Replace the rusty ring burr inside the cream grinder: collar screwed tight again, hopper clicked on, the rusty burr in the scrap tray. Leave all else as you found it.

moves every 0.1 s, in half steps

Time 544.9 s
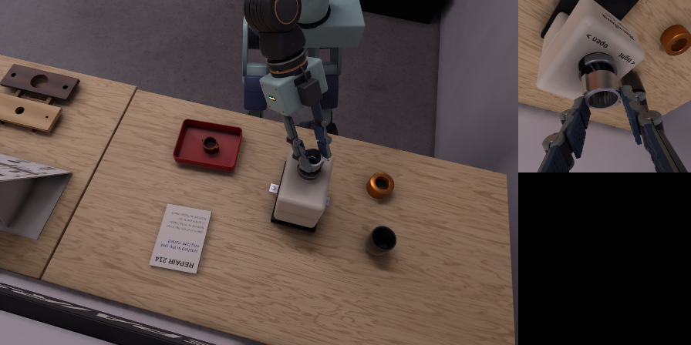C565 R532655328535583456579500562040e530553432

R500510498
R498510498
R500512500
R500512500
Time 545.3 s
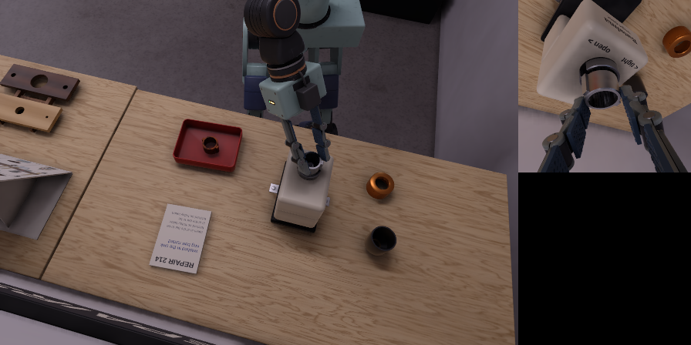C565 R532658327534583456579500561040e530554430

R500510500
R500510500
R500512502
R500510502
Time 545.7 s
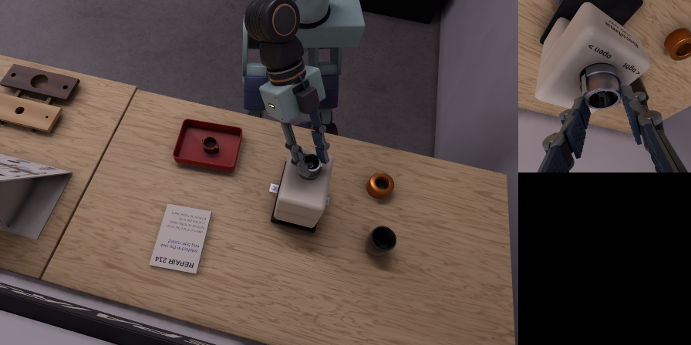C565 R532660327534583455579500561040e529554429

R500510502
hold
R500500500
hold
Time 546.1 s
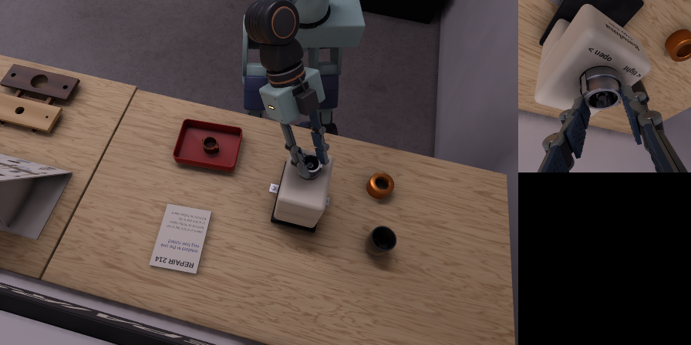C565 R532661327534583455579500561040e529554429

hold
hold
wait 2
R500500500500500500540
hold
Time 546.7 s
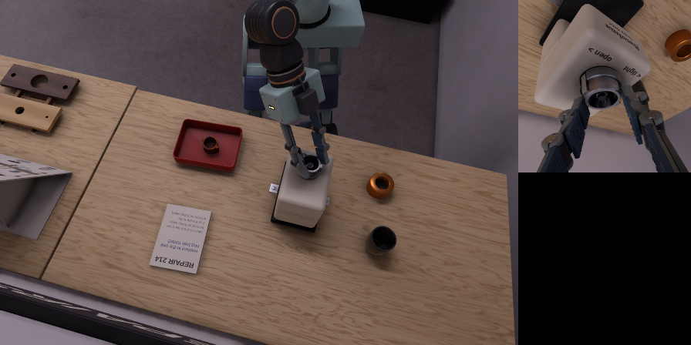C565 R532661327534583455579500561046e529554429

hold
hold
hold
hold
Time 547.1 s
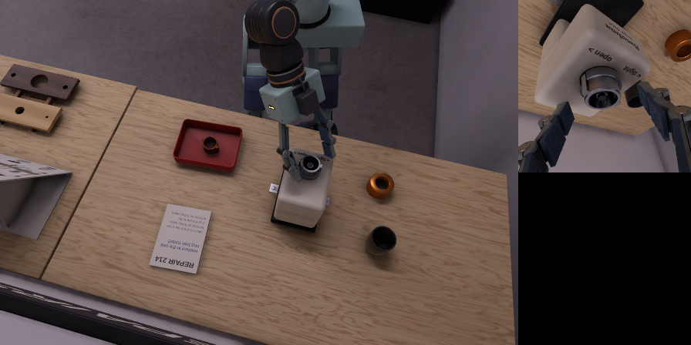C565 R532661327534583456579500561080e529554429

hold
R500484502500500502500
R502464502
R522460502501492508500
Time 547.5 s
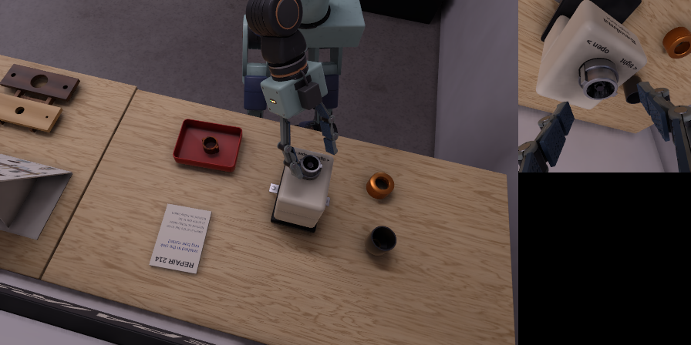C565 R532656328533583456579501562080e530554431

R548474503502484518500
R576498505501472528500
R590518509503464534500
R594534509507456537500
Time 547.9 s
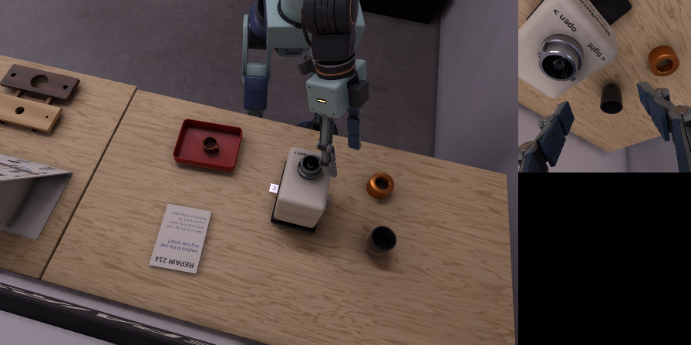C565 R549657329523591464561515578080e535553433

R594542507511450537500
R592552509515446536500
R589556511517444534500
R581564510519446528500
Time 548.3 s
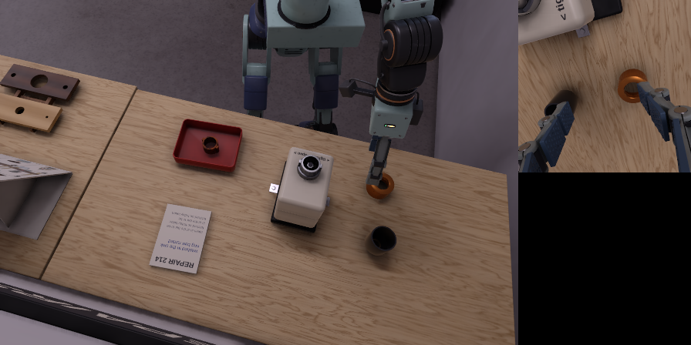C565 R568668331509598482520516597080e542557421

R575570509520448524500
R564574506518454518500
R550574505517460512500
R528564505514472505500
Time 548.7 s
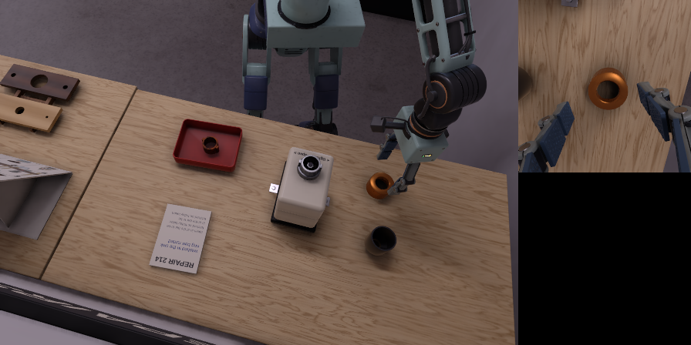C565 R581684333500600498486502599080e551567405

R514550503508484503500
R504528500502494500500
hold
hold
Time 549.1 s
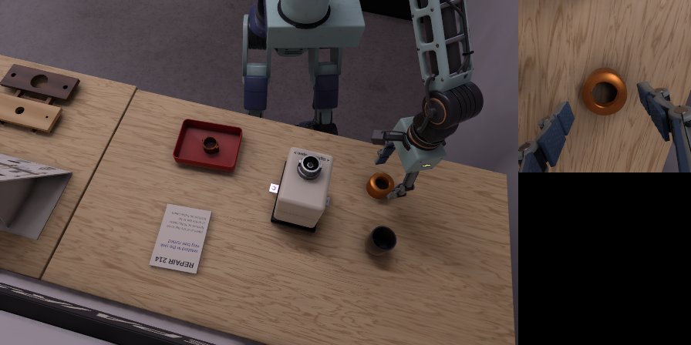C565 R582690333500600500482500598080e553571400

hold
hold
R500520500500500500492
R500540500
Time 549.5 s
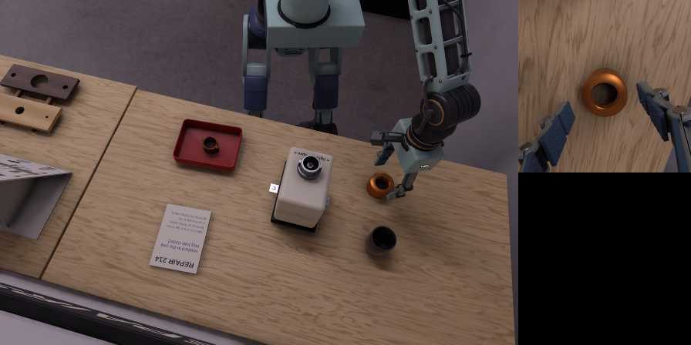C565 R582692333500600500482500598074e553571400

R500548500
R500542500
R500534502
R500522500
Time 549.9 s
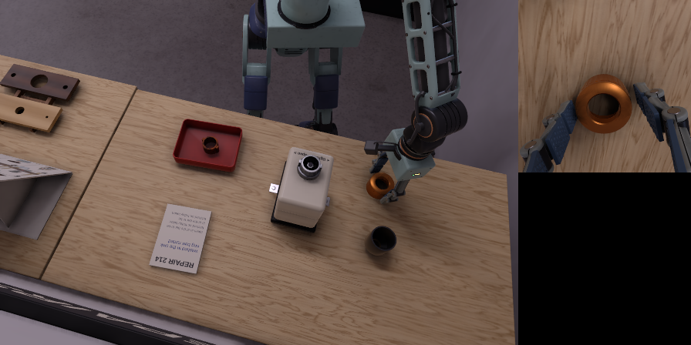C565 R582701333500600500482500598072e554575396

R500510500
hold
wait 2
R500500500500500500472
hold
